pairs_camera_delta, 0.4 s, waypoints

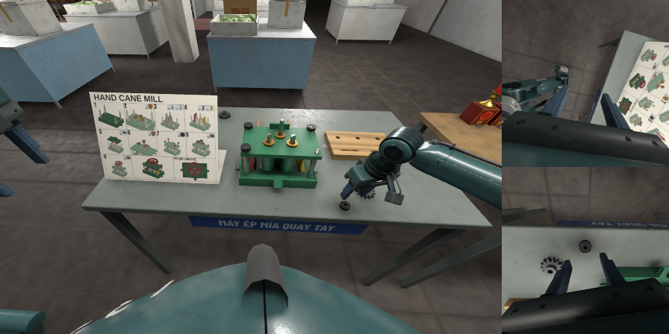R 304 78 568, -3 59 81, -98 14 -15, 52. L -367 8 306, -1 70 71, 3 -71 70, 60. Base. Head 3 46. Camera 1343, 0 -70 -72

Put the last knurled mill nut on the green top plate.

R: position x=-1 y=+42 z=+46 rotation rx=+0.1 ry=-0.3 rz=+0.4
